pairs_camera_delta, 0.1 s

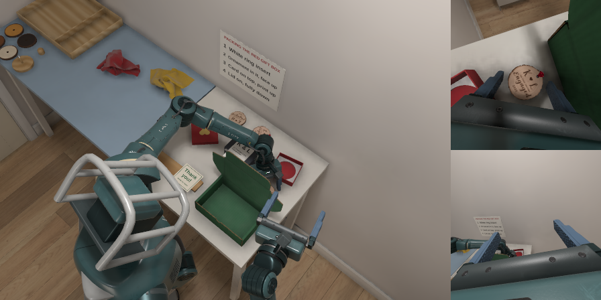R 174 137 1005, 48 -70 52, 87 35 -34, 110. L 151 150 1546, 9 80 60, -96 24 -17, 88. Base. Camera 2215, 2 -52 -85

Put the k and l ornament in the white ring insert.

R: position x=+0 y=+0 z=+0 | L: position x=+0 y=+2 z=+3 | base forward=+0 left=+0 turn_left=+0.0
